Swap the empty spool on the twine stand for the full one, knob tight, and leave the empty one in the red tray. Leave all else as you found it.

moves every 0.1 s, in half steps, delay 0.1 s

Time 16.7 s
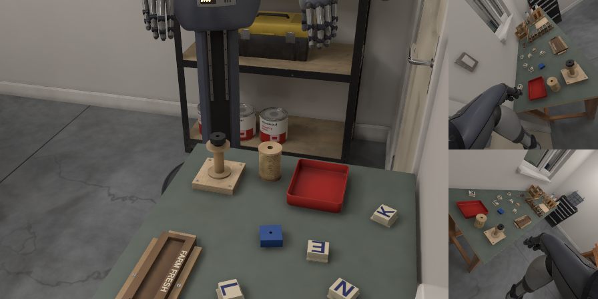C533 R462595531500600500506500400096t515488623i521606624m504606625r487607622l472604602e384569570 L547602526500600500495500600096t515512623i521394624m504394625r487393622l472396602e608589589

hold
B505500499
B518500496
B534500493
B546500490
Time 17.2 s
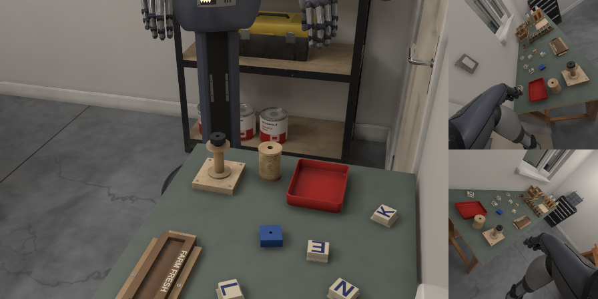C533 R462595528500600499505499400096t515488623i521606624m504606625r487607622l472604602e384569567 L546601523500600499495501600096t515512623i521394624m504394625r487393622l472396602e608589585

B550499489
B546499489
B535500493
B519500498
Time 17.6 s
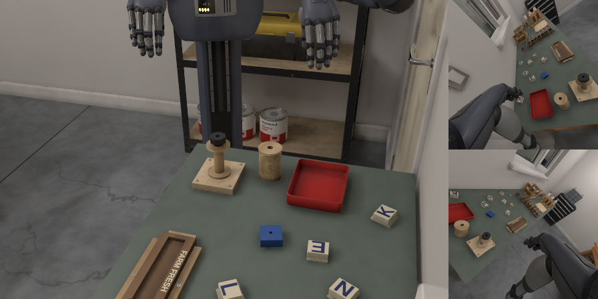C533 R458596506500600501502501400096t515488623i521606624m504606625r487607622l472604602e382569551 L542603497500600501498499600096t515512623i521394624m504394625r487393622l472396602e606589561

hold
hold
hold
hold
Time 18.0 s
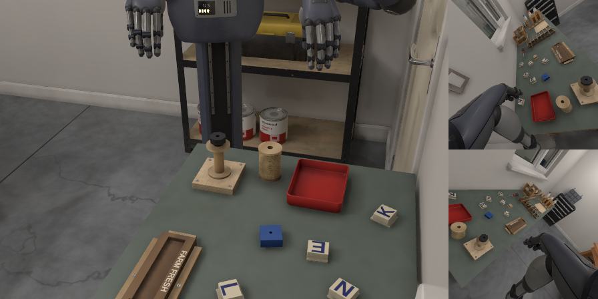C533 R458595505500600500502500400096t515488623i521606624m504606625r487607622l472604602e382569546 L542602496500600500499500600096t515512623i521394624m504394625r487393622l472396602e606589556

hold
hold
hold
hold
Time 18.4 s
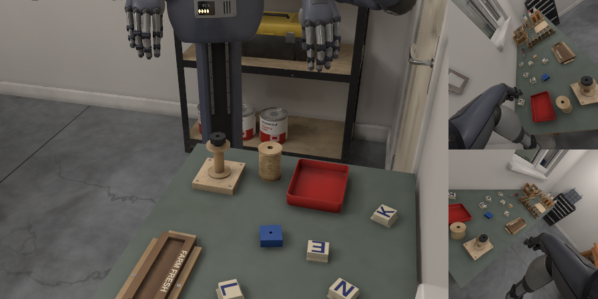C533 R458596504500600500502500400096t515488623i521606624m504606625r487607622l472604602e382569546 L542602496500600500499500600096t515512623i521394624m504394625r487393622l472396602e606589556

hold
Rt500501500i500499500m500499500r500499500
Rt500509501i500491501m500491500r500491500l500493504 L503500500500494500500
Rt500512501i500487501m500488500r500488500l500491505 L509500501500486500500
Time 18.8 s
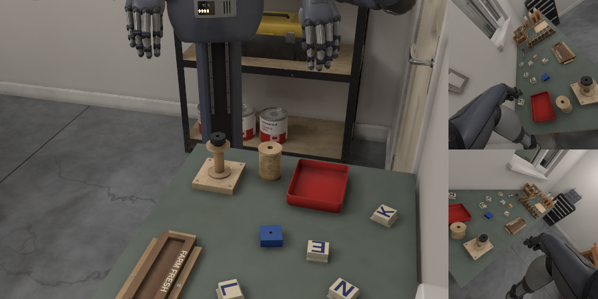C533 R458596504500600500502500400096t515489623i521604625m504605625r487606622l472604602e382569546 L542602496500600500498500600096t515512623i521394624m504394625r487393622l472396602e606589556

Rt500515501i500487501m500488500r500488500l501491504 L513498502500476500500
Rt500513500i500488500m500488500r500488500l501490504 L516498502500470500500
Rt500512500i500489500m500488500r500488500l500492502 L514500500500470500500
Rt500506500i500496500m500490500r500490500l500491501 L513500499500474500500e500484497
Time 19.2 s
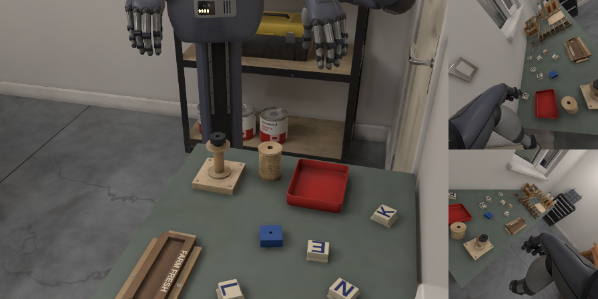C533 R458595504500600500502500400065t515507624i521586626m504589625r488589622l473591609e382569546 L545602496500600500480500598096t515512623i521394624m504394625r487393622l472396602e605588555

Rt500505500i500496500m500495500r500495500l500495500 L510500500500482500500e502480501
R502500501i500498500m500500499r500498500l500497500 L507500500500488500500e500482503
R511512495500504500500t501512499i500493499m500498499r500499500
R522528486500510500500t500502500i500498500m500499500
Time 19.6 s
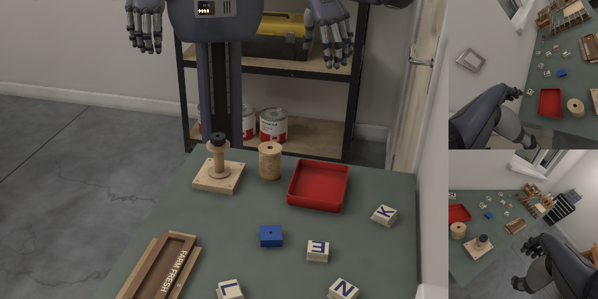C533 R459596504500600500501500400053t515514624i521581626m504582625r488581622l472584609e382569546 L547602496500600500467500595096t515512623i521394624m504394625r487393622l472396602e605585555

R537548472500516500500t500498500
R549562466500520500500i500502500
R555570463500522500500m500499500
R555570463500522500500
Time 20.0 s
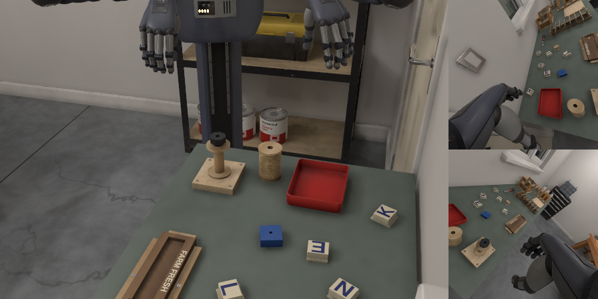C533 R467607498500600501489501401050t515514624i521580625m504581625r488581622l472583609e390572540 L547602496500600500467500595096t515512623i521394624m504394625r487393622l472396602e605585555

R555570463500522500500t500499500
R555570463498522499500
R555570463498522499500
R553568464498522499500
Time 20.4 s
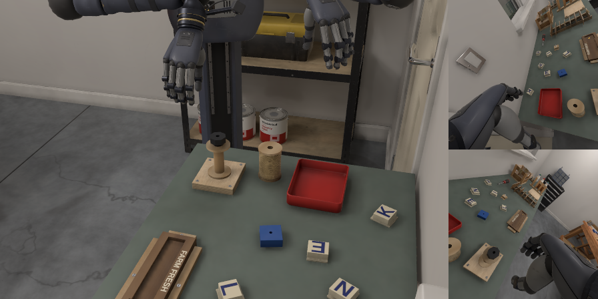C533 R479622489500600501472501404051t515514624i521580625m504580625r488581622l472583609e405578532 L547602496500600500467500595096t515512623i521394624m504394625r487393622l472396602e605585555

R546558469499520502500
R539548476499516502500
R528534481498512499500
R518524488498508499500
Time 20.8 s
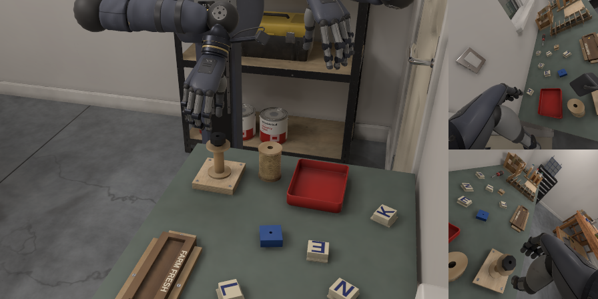C533 R489635483500600501459500409051t515514624i521580625m504580625r488581622l472583609e420584528 L547602496500600500467500595096t515512623i521394624m504394625r487393622l472396602e605585555

R506510495 L499498502
hold
R500500500
hold
hold
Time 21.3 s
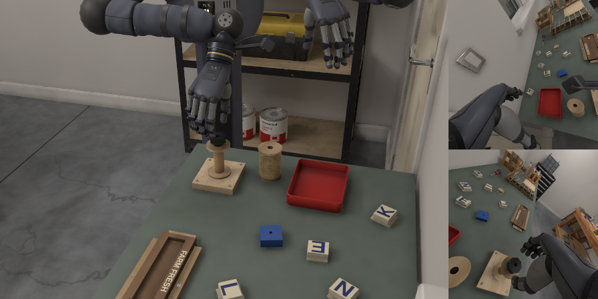C533 R490637482500600500457500410051t515514624i521580625m504580625r488581622l472583609e423586527 L547602496500600500468500595096t515512623i521394624m504394625r487393622l472396602e605585555

hold
hold
R499516502t500503500i500499500r500497500l500497500
R500530500t500510499i500495500m500498500r500494500l500494500
R500534500t500505500m500495500
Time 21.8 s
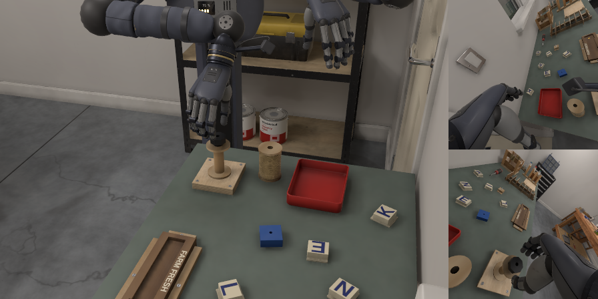C533 R490639482500600500457500410049t515515624i521579625m504580625r488579622l472581609e423586527 L547602496500600500468500595096t515512623i521394624m504394625r487393622l472396602e605585555

R501526498t500504500i500495500r500495500l500495500
R500516500t500502500i500495500m500496500r500496500l500496500
Rt500502500m500496500
Rt500508499i500496500m500498500
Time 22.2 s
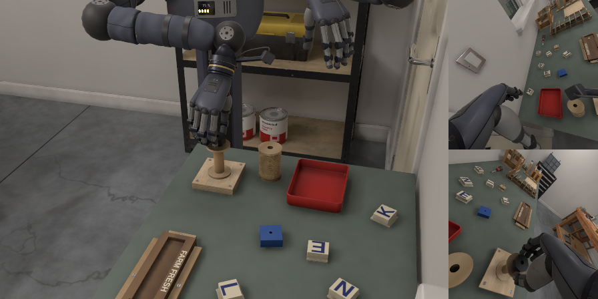C533 R491644481500600500457500410037t515521624i521573625m504574625r488573622l472575609e424589527 L547602496500600500467500595096t515512623i521394624m504394625r487393622l472396602e605585555

Rt501516496i500492498m500497499r500497500l500497500
Rt502522494i500488497m500495499
R498498499500496500500t501516496i499491498m500497499
R498498499500480500500t501519495i499487497m500496499r500497500l500497500
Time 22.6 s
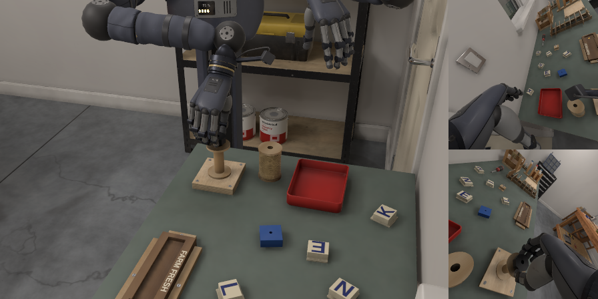C533 R491644482500600500457500410030t515526623i521571625m504571624r488570622l472572609e424589527 L547602496500600500467500595096t515512623i521394624m504394625r487393622l472396602e605585555

R498498499500462500500t501520494i499486497m500495499
R498498499501442498500t502523493i500485497
R498498499501428498500t502526492i500484496m500495499
R498498499500424500500t503527491i499483495m500493498r500498500l500498500
